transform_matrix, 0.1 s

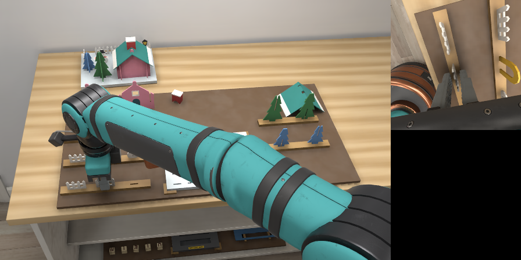R 431 583 41, 0 0 -100, 95 31 0, 16. Camera -107 299 841, 67 10 -73, 18 -98 3
matrix: -0.306 0.952 0.001 0.431 0.952 0.306 -0.001 0.583 -0.002 0.000 -1.000 0.041; gripper: 0.016

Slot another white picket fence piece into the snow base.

matrix: -0.306 0.952 0.001 0.431 0.952 0.306 -0.002 0.583 -0.002 0.000 -1.000 0.040; gripper: 0.002
